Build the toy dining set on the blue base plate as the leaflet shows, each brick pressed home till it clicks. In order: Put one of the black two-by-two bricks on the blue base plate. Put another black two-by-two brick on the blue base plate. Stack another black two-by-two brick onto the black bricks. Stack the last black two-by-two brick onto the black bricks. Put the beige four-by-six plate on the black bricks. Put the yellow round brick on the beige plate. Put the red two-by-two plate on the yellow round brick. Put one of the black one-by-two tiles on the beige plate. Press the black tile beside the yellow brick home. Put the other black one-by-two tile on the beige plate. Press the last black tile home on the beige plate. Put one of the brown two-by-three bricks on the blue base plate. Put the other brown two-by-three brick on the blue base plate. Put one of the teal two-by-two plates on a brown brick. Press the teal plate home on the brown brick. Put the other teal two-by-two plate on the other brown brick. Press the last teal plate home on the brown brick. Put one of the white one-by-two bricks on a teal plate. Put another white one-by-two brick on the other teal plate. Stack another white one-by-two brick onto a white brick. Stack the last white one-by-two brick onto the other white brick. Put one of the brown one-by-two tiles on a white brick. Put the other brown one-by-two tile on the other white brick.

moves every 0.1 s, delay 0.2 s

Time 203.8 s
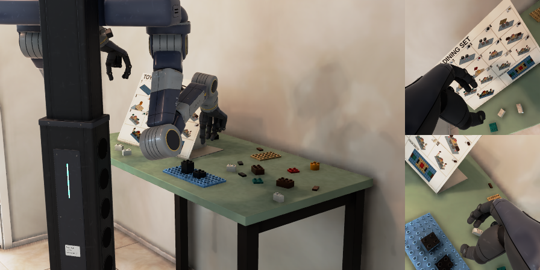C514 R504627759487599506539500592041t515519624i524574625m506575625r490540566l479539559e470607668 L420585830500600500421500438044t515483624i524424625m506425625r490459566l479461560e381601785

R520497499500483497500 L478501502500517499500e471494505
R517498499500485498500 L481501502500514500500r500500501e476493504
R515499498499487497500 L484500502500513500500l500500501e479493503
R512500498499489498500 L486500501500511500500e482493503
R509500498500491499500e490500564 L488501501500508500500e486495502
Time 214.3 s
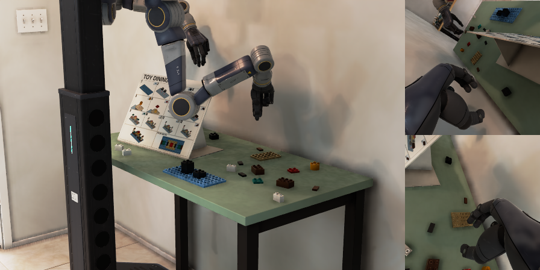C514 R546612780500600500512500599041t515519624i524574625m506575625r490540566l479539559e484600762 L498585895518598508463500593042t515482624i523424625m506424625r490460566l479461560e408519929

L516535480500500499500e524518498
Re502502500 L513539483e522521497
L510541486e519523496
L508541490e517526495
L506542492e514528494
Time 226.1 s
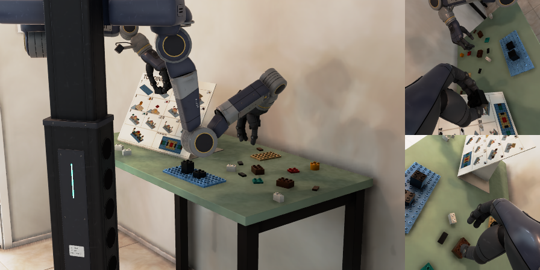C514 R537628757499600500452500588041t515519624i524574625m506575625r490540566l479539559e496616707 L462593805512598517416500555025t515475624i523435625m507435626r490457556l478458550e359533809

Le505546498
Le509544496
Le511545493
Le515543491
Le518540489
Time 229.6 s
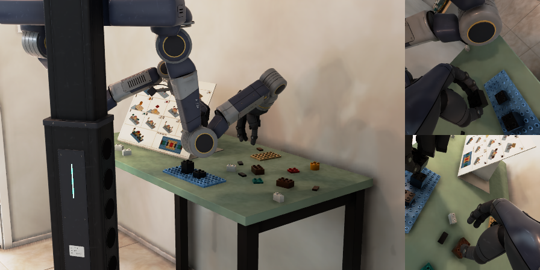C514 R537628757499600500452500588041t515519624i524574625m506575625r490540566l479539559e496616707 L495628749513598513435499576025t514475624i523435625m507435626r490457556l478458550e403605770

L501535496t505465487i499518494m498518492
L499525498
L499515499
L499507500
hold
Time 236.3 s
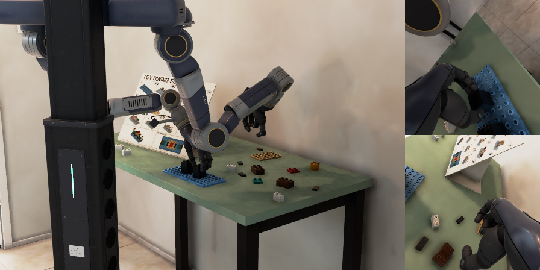C514 R543627771497600503452496588028t516516609i516574608m506543574r490540566l479539559e505613711 L496647747515598512436501577037t515481624i523429626m507429626r490457557l478458551e398609765

R511505526503500501500t500499500i500497500m500501500r500500501l500500501 L465476518499488501500r500500504l500500502
R511508526503500501500t500501500m500500501r500500501l500500501 L458482522499485501500r500500502l500500502
R511510525m500500501 L455486524498483502500r500500502
R511511524502500500500t501505499i501495499m500500499r500500499l500500499 L455489525498483502500r500500502
R511513524503500500500t501510497i502489496m500500497r500500497l501500497 L455492525498483502500r500500502l500500502
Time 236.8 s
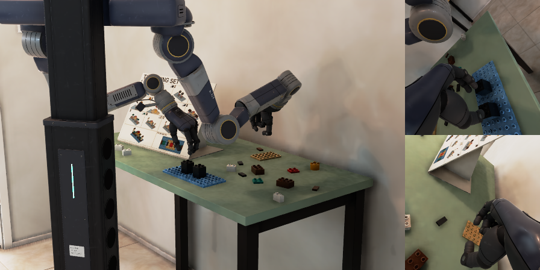C514 R550631786495600508451491587020t516522606i517569607m506544574r490540566l479539560e513609717 L482634755512598513423501564041t515482624i524425626m507425626r490459564l478460556e387614760

R511515523503500501500t500501500i500501500m500499500r500500499l500500499 L454493525498483502500r500501501
R509518520m500500501r500500501l500500501 L454494525498483502500r500501501
R507521518502500500500 L454495525498483502500
R507522515 L453495526498483502500l501501501
R506522513502500500500 L453496526498482502500
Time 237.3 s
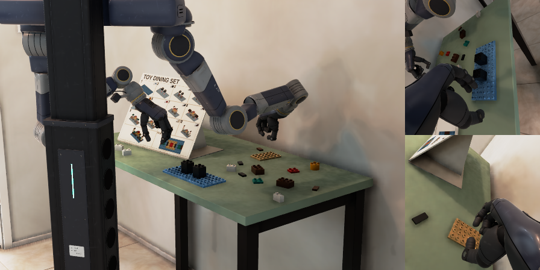C514 R557640799493599511451487586014t517527606i517567607m506543574r490540565l479539559e519603724 L457629769506599511406502535041t515482624i524425626m507425626r490460566l478460559e375618742

R504521509 L453497526499482501500
R502520505 L453497526498483501500
R500517502t500499500 L453498525498483501500
R499513501 L453498526498483500500
R500510501 L454498526498483500500
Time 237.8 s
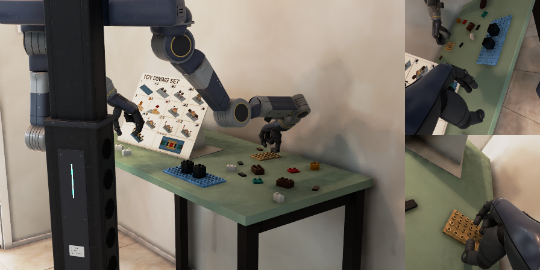C514 R560652806492599513451485586017t517525606i517569607m506544574r490540566l479539560e522599730 L431627784501600508400501502041t515482624i524425626m507425626r490460566l479461560e374618729

R500507500 L454499526498483500500
R499503500 L453500525498483500500
L453500525498483500500
L454500525498483500500
L455500525498483500500
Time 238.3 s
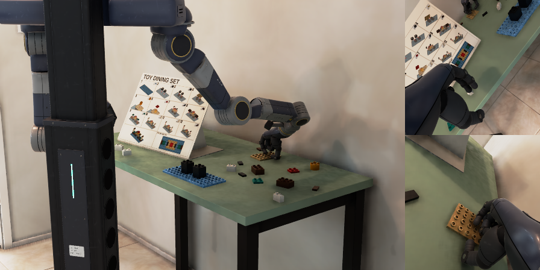C514 R560658807492599513451485586017t517524606i517569607m506544574r490540566l479539560e522598732 L403626800500600504406501466041t515482624i524425626m507425626r490460566l479461560e377618731

R499500499 L459501523498484500500
L465502519499487500500
R499499499 L475502513500491500500
L485502507500495500500
L492501503500497500500
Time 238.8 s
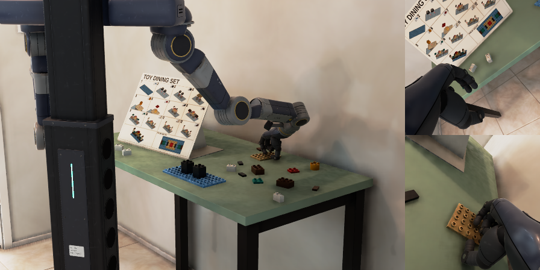C514 R560658807492599513451485586017t517524606i517569607m506544574r490540566l479539560e522598731 L383627812500600500419500442041t515482624i524425626m507425626r490460566l479461560e375618739

hold
L500500499
hold
hold
hold
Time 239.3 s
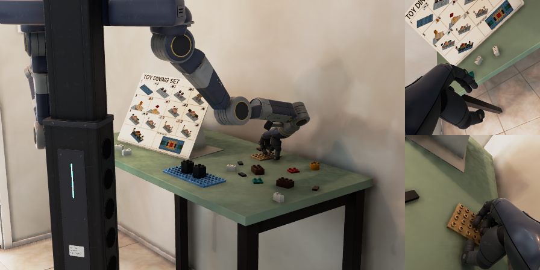C514 R560658806492599513451485586017t517524606i517569607m506544574r490540566l479539560e522598731 L379627814500600500422500437041t515482624i524425626m507425626r490460566l479461560e375618741

R499498499
L500501499
hold
L499500499
hold
hold
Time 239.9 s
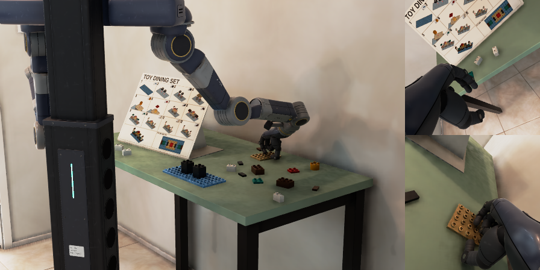C514 R560658806492599513451485586017t517524606i517569607m506544574r490540566l479539560e522599731 L379628814500600500422500437041t515482624i524425626m507425626r490460566l479461560e375618740

R499500500
R500501500
R501502499501501500500
R500503499
R499504499
R499503499
R499504499
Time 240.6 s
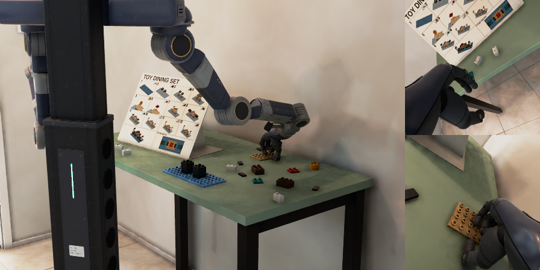C514 R560659807492599514452484586017t517524606i517569607m506544574r490540566l479539560e522598731 L379628814500600500422500437041t515482624i524425626m507425626r490460566l479461560e375618741

R499505499
R500499499500500500500i499500502
R499499499
hold
hold
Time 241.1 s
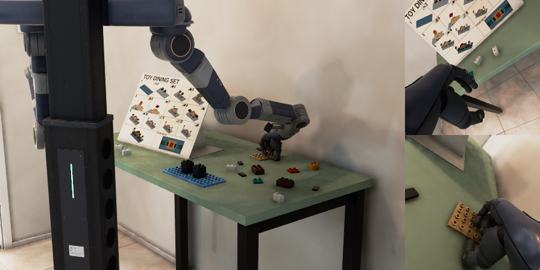C514 R560659807492599515452483586017t517524606i517569607m506544574r490540566l479539560e522598732 L379628814500600500422500437041t515482624i524425626m507425626r490460566l479461560e375618741

Ri499501501
hold
R499501499499499500500t501505500i501495500
hold
Ri501495500
Rt500502500i500495500
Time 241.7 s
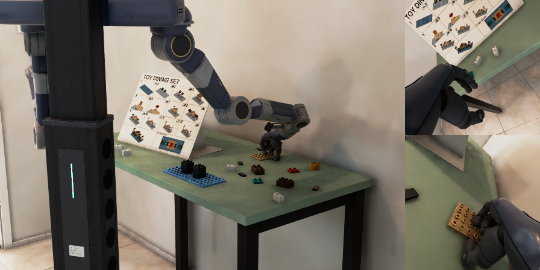C514 R560659807492599514452483586014t517526606i517567608m506544574r490540566l479539560e522598732 L379628814500600500422500437041t515482624i524425626m507425626r490460566l479461560e375618741

Rt500499500i500499500
Rt500501499i500497498m500500498r500500498l500501498
Rt500503498i501496497m500500497r500500497l501500497
Ri501496498m500500497r500500497l501501497
Rt500504499i501494499m500500497r500500497l501501497
Rm500500497r500500497
